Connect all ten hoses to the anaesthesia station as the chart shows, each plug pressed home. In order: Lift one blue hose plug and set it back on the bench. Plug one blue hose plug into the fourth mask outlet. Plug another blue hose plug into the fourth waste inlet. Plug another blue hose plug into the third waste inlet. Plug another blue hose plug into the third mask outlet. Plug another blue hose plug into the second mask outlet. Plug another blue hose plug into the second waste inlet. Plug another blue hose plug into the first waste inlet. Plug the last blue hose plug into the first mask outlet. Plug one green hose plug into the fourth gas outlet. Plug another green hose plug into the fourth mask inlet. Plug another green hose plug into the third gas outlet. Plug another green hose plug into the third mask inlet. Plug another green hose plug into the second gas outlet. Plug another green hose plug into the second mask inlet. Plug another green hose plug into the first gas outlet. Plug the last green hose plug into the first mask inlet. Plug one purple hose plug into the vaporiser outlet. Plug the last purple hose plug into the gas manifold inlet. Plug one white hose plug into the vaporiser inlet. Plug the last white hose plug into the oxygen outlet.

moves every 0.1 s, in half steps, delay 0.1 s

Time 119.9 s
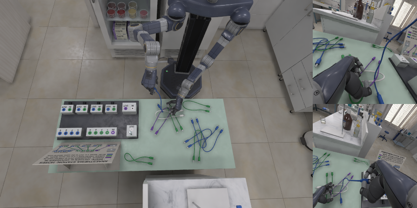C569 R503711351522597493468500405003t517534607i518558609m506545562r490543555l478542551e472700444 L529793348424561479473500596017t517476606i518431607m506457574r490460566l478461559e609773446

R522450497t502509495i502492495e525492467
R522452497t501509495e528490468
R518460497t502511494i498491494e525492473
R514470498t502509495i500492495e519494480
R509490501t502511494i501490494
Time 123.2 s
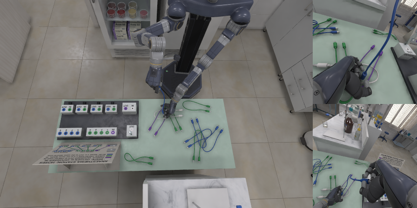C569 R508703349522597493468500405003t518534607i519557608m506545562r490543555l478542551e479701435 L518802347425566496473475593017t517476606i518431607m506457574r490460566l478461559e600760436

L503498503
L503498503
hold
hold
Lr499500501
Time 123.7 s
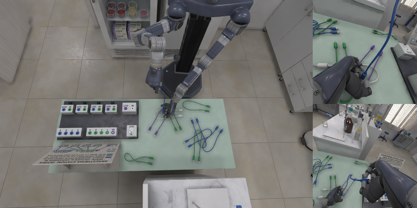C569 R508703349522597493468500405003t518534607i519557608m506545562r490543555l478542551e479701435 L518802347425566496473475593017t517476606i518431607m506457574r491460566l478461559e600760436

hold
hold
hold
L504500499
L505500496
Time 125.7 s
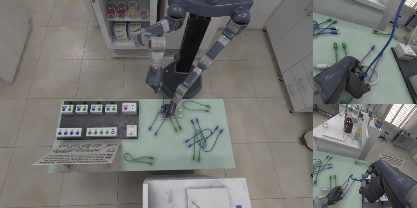C569 R508703349522597493468500405003t519534607i518558609m506545562r490543555l478542551e479701435 L519802346425566496473475593004t517468607i518441608m506457574r490460566l478461559e600759435

Rt500511494i502490495 Lt501491496i502509495
Rt500510495i500491495 Lt501492497m500500497r500500497l501499497
Rt500512494i499489494 Li501509496m500500497r500500497
Rt501514493i502487492 Lm500500497l501500498
Rt501512493i502489493 Lm500500497r500500497l500500498
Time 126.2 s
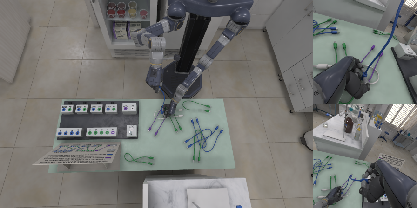C569 R508703349522597493468500405003t519534607i518558609m506545562r490543555l478542551e479701435 L519802346425566496473475593002t518466606i519442608m506457570r490460563l479460556e600759435

Rt501510494i502491494 Lt501491496m500500497l500500498
Rt501509495
Rt500509495 Li502510495m500500497r500499497l500499498
Rt500510495
hold
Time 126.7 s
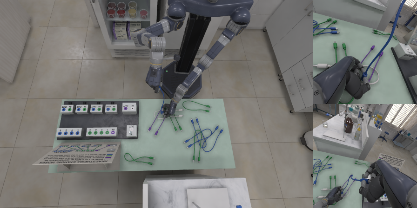C569 R508703349522597493468500405003t519534607i518558609m506545562r490543555l478542551e479701435 L519802346425566496473475593002t518466606i518442608m506457566r490460560l478460554e600759435

Lm500499498r500499498l500499498
Rt500509495
hold
Lm500499499r500499499
Rt499510495
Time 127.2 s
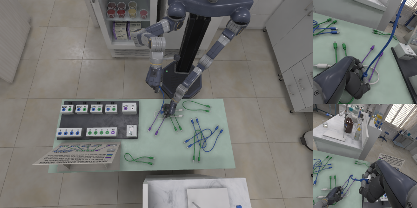C569 R508703349522597493468500405003t519534607i518558609m506545562r490543555l478542551e479701435 L519802346425566496473475593003t518466606i519442609m506456563r490458557l478458551e600759435

R503512503497500499500t499509496 Lt501486493i502514491
R506538505496500495500t499510495 Lt502483491i503517489
R508566506498500492500
R511586507497500490500t500509495e484570517
R513598508496500489500e483578526 L503486503t502482490i503518488r499499500
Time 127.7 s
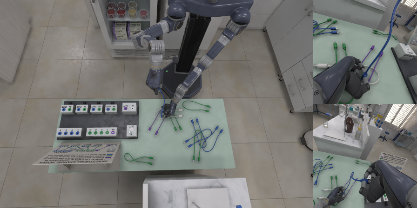C569 R509711349525596491468500405003t518534607i518558609m506545562r490543555l478542551e477708436 L519802346425566496473475593003t517466606i519442609m506455562r490458556l478458551e600759435

R513602508496500489500i502492495e488584529 L503466503500502500500
R513602508496500489500e496586528 L507450502498508494500
R513600507496500489500e500582534 L515438502498514488500
R513600507496500489500e505580536 L521438502497520484500
R513600508496500489500e511580536 L521444500497522482500
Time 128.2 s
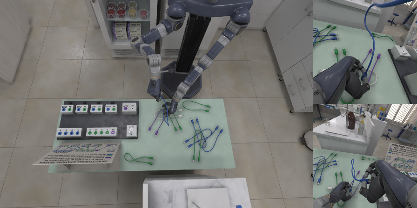C569 R512740351535593488467500405003t517533607i519557608m506545562r490543555l478542551e474731445 L520793347428569500477477595003t517466606i519442609m506455562r489457556l478458551e600759435

R511602509496500489500e516578539 L521448500496522480500
R511602507496500489500e521574540 L521450502494522481500
R513600507495500489500e525570540 L521450502495522483500
R513600507495500489500e529566539 L521452502495522483500
R513602507496500489500e532560536 L521452500493522483500
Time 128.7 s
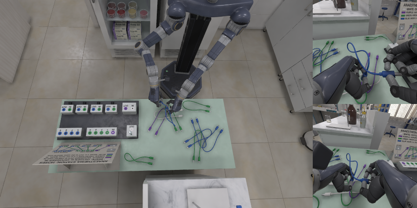C569 R515768352546588484468500405003t517533607i519557608m506545562r490543555l478542551e479752456 L526779347442581510494484599003t517466606i519442609m506455562r489457556l478458551e600755430

R509602508496500489500e534554535 L521452500492522481500
R509602508497500490500e535548531 L521450502492520481500
R508602506498500494500e534540523 L520450502491520484500
R506588505499500496500t502511494i501491495e528530514 L521448502491520484500
R503564503t502510494i501492496e519518509 L523448501490520482500
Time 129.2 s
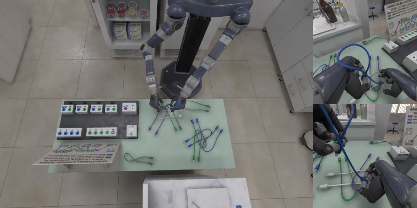C569 R518797353554582482468500405003t517533607i519557608m506545562r490543555l478542551e489766465 L532766347459590513512491599003t517466606i519442609m506455562r489457556l478458551e600749425

R501538502i500493496e511508503 L521450502488520483500
R503514501t500503499i500498499e504502499 L521452502489522485500
Rt499498502i499502502m500500501r500499501l501500501 L519458500490518486500
R503504501501500502500t499499501i500501502m500499503r500499503l501499502 L515468500491512490500
Rt499500501m500499505r500499504l501498503 L509480501496508493500
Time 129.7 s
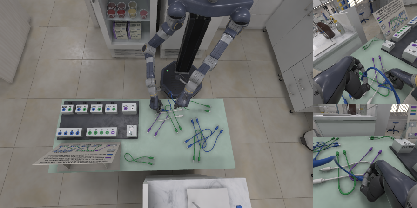C569 R518806353555582481468500405000t519539604i520551604m506545562r490543556l478542551e491769466 L538753347476597509530499595003t517466606i519442609m506455562r489457556l478458551e601743420

Rm500499505r500499504l500498503
R503504501i499500502m500500504r500499503l500499503
Rr500499502
Rm500500502r500500502
Rl501500501
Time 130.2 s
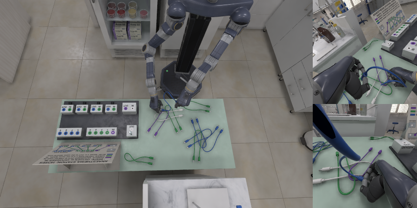C569 R518806353554582481468499405000t518538605i520551605m506544568r490541561l478540555e491769466 L539751347479598508533500594003t517466606i519442609m506455562r489457556l478458551e601742420

Rr500500501
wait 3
Rt499500500i499503502m500500501r500500501l500500501
Rt499495501i498510503m500500502r500500502l500500502
Rt499490501i498516503m500499503r500499503
Rt499488502i497517503m500499503r500499503l500500502
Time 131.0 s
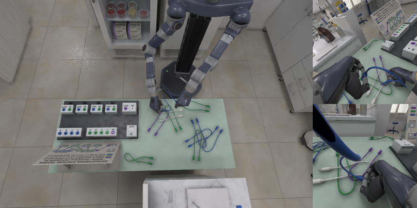C569 R518806353554582481468499405000t518536605i519554604m506543571r490541563l479540558e491769466 L539751347479597508533500594003t517466606i519442609m506455562r489457556l478458551e601742420

Ri497516503m500500502r500500502
Rt500495501i499506501m500501502r500500501 L503498501
Rt500498500i500501500l500499501
hold
hold
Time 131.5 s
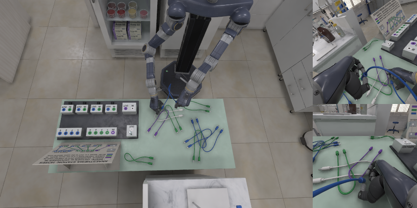C569 R519807353554582481468500405017t517525607i517570608m506544574r490540566l478539560e491769466 L539751346479597508533500594003t517466606i519442609m506455562r489457556l478458551e601742420

hold
R493486504
R481468508
R476460510
R478464511
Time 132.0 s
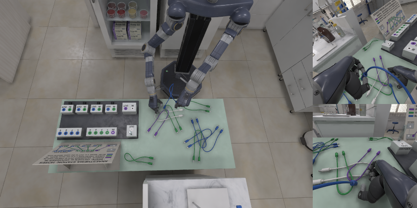C569 R516803354554582481468500405017t517525606i517570608m506544574r490540566l478539560e490768467 L539751346479597508533500594003t517466606i519442609m506455562r489457556l478458551e601742420

R488476508
hold
hold
L503480501
L501458502
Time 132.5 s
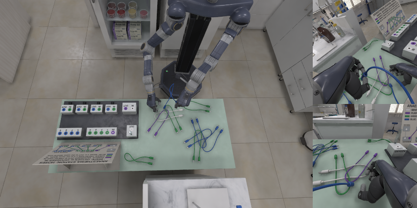C569 R513799355554582481468500405017t517525606i517570608m506544574r490540566l478539560e489767468 L539751346479597508533499594003t517466606i519442609m506455562r489457556l478458551e601742420

L501440504
L503432503i504519487
L503432503
R501496502 L503438501
R491484505499500498500 L503442501
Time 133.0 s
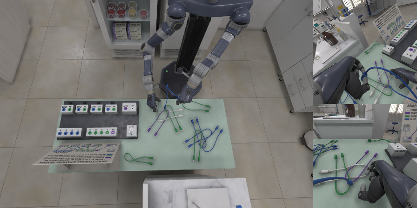C569 R513799355554582481468500405017t517525606i517570608m506544574r490540566l478539560e489767468 L539734346479597508533500594003t516466606i518442609m506455562r489457556l478458551e598732417

R480470508498498494500 L503444503
R473468508496496487500 L503452503
R471472507493494479500 L501464504
R473478506493494477500e492494502 L503474501
R476482505493494477500 L503482501
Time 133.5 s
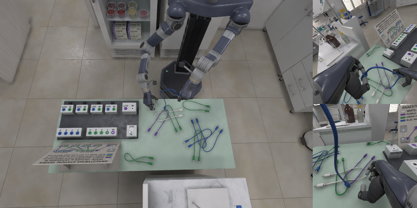C569 R507792357564574480471500404017t517525606i517570608m506544574r490540566l478539560e487766469 L539722346479597508533499594003t516466606i518442609m506455562r489457556l478458551e597721415

R487490504493494477500 L503498503
R500498500493494479500 L503514503
R514508498496496489500 L503524501
R522514497 L503526501
R516510499500500500500 L503516503
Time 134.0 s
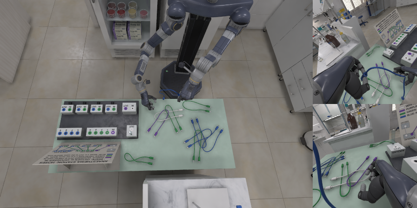C569 R506791356576562480476499403017t517525606i517570608m506544574r490540566l478539560e488767468 L539724346479597508533500594003t516466606i518442609m506455562r489457556l478458551e597722415

hold
hold
hold
hold
hold
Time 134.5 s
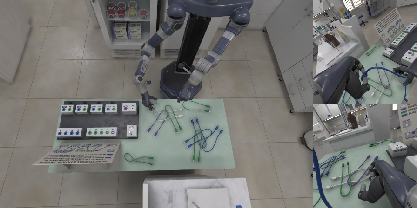C569 R507792356576562480475500403017t517525606i517570608m506544574r490540566l478539560e489768468 L539726346479597508533500594003t516466606i518442609m506455562r489457556l478458551e597724415

hold
L505498503
hold
L503498503
hold
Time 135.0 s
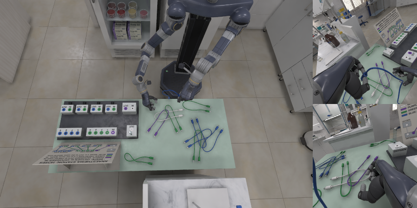C569 R507792356576562480475500403017t517525606i517570608m506544574r490540566l478539560e489768468 L539726346479597508533500594003t516466606i518442609m506455562r489457556l478458551e597724415

hold
hold
hold
hold
hold
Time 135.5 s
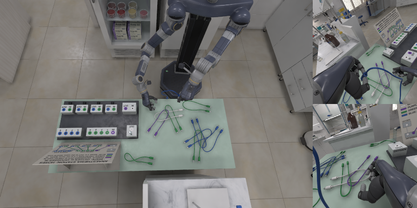C569 R507792356576562480475500403017t517525606i517570608m506544574r490540566l478539560e489768468 L539726346479597508533500594003t516466606i518442609m506455562r489457556l478458551e597724415

hold
R499492503 L510498518
R497488503 L520498536
R495482504 L526498549
R495480504 L529498558
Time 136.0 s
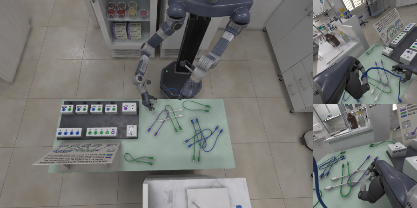C569 R507791356576562481476500403017t517525606i517570608m506544574r490540566l478539560e489767468 L542726351479597508533500594003t516466606i518442609m506455562r489457556l478458551e598728416

R495478504 L530500562
R495478504 L531500559
R493478504 L526498549
R493480504 L518496532
R494480502 L510486518
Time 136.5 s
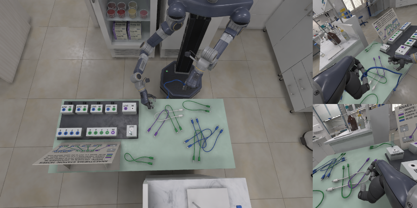C569 R504785357576562480475500403017t517525606i517570608m506544574r490540566l478539560e487766469 L549726365479597507533500594003t516466606i518442609m506455562r489457556l478458551e599739419

R494478502e487488498 L504470507
R495478504e487486498 L502456499
R493480504 L501452496
R493480504 L496468489
R493478504 L492486481
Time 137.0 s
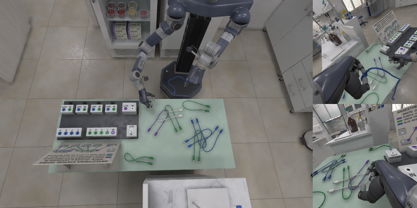C569 R502780357576562480475500403017t517525606i517570608m506544574r490540566l478539560e484763469 L549716366479597508533500594003t516466606i518442609m506455562r489457556l478458551e597732418

R494478506 L490496476
R495482506 L490498474
R500496506 L487498473
R504510507 L487498471
R508518506 L486498469
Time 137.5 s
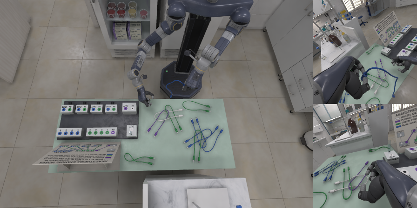C569 R501777359576562480475500403017t517525606i517570608m506544574r490540566l478539560e483762469 L545716358479598508533499594003t516466606i518442609m506455562r489457556l478458551e597726416

R509518503 L486498469
R509518501 L487498473
R511518501 L490498476
R511518501 L492498480
R511516501 L492498481
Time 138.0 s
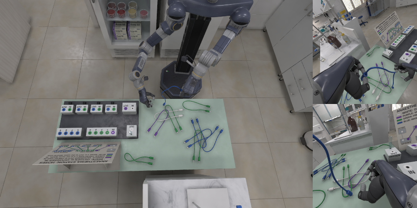C569 R503783359576562481476500403017t517525606i517570608m506544574r490540566l478539560e485765470 L541716349479598508533499594003t516466606i518442609m506455562r489457556l478458551e597719415

R511516501 L496498487
R510518499 L498500492
R510518499 L499516498
R511516501 L503530501499500503500
R513516500e501502497 L503532503
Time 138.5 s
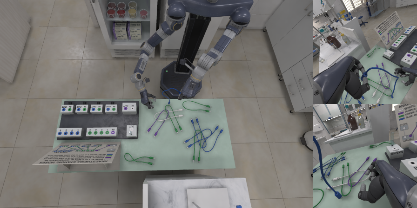C569 R505788358576562480476500403017t517525606i517570608m506544574r490540566l478539560e488767470 L539718346479597508533499594003t516466606i518442609m506455562r489457556l478458551e597717414

R512516498 L503528503
R506512500 L503524503
R507508502 L503520503
L503512503
hold
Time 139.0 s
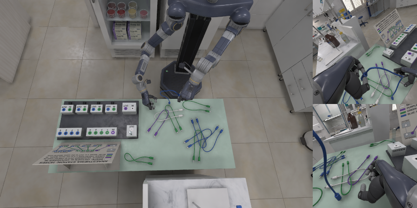C569 R507792358576562480475500403017t517525606i517570608m506544574r490540566l478539560e489768470 L539726346478597508533500594003t516466606i518442609m506455562r489457556l478458551e598724415

hold
hold
R505500503
R522504510502500499500
R543510516506500498500
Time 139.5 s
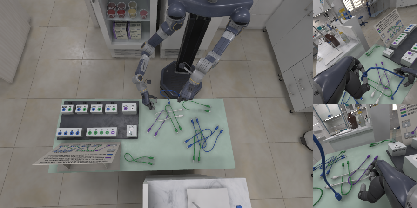C569 R508792358576562481475500403017t517525606i517570608m506544574r490540566l478539560e489768470 L539726346478597507533500594003t516466606i518442609m506455562r489457556l478458551e598725415

R555516523506500498500
R560518525506500498500
R562518525508500498500e517514516
R562518523506498498500e515512514
R564518518506498498500
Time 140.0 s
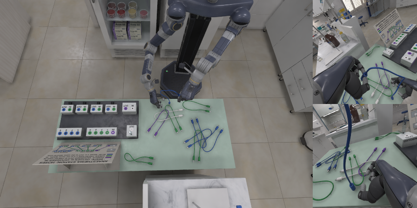C569 R523797364578561484476506403017t517525606i517570608m506544574r490540566l478539560e495773475 L539726347478597507533500594003t516466606i518442609m506455562r489457556l478458551e598725415

R562518510
R545514505502500499500 L503498501
R528508502
R513502500
R504500501
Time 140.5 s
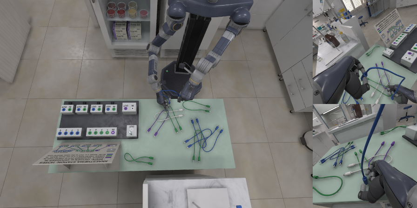C569 R535801365578561486476509403017t517525606i517570608m506544574r490540566l478539560e500776476 L539726346478597508533500594003t516466606i518442609m506455562r489457556l478458551e598725415

hold
hold
Rt500504500i500496500
R501498502t500505500i500495500
hold
Ri500495500
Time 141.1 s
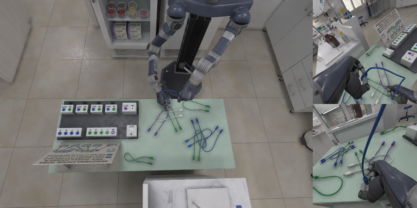C569 R535801365578561486476509403013t517527606i517567608m506544574r490540566l478539560e500776476 L539726346478597507533500594003t516466606i518442609m506455562r489457556l478458551e598725415

R501498502i500495500
Rt500501500i500495500
Rt500502500i500495500
Rt500503500i500495500
Rt500504500i500495500
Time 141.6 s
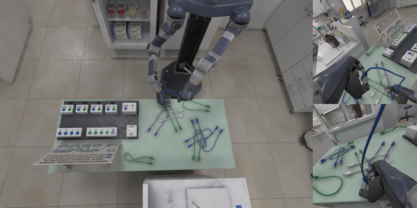C569 R535801365578561486476509403006t517531606i518560608m506544574r490540566l478539560e500776476 L539726346478597508533500594003t516466606i518442609m506455562r489457556l478458551e598725415

Rt500501500i500499500
Rt501502498i501497497m500500499r500500499l501500499
Rt501505496i501494495m500500497r500500497l501500497
Rt501508496i502492495
Rm500500497r500500497
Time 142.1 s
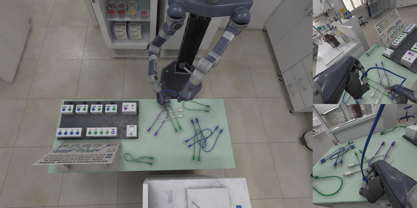C569 R535801365578561486476509403003t518533606i518558607m506544573r490540565l479539559e500776476 L539726346478597508533500594003t516466606i518442609m506455562r489457556l478458551e598725415

Rt500508496i502491496m500500497r500500497l501501497
Rm500500497
Rm500500497r500500497
Rm500500497r500500497l500500498
hold
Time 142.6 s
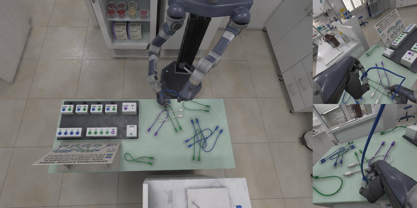C569 R535801365578561486476509403003t518533606i519558608m506544568r490540560l479540555e500776476 L539726346478597508533500594003t516466606i518442609m506455562r489457556l478458551e598725415

Rm500500497r500501497l500500498
hold
Rm500500497l500501498
hold
Rm500501498r499501499
hold
R501494502t501509495i501489494r499502499l500501500 L505500503
R499474498t501515492i502484490 L514506498502496508500
R493450490t502516491 L525516494505492517500
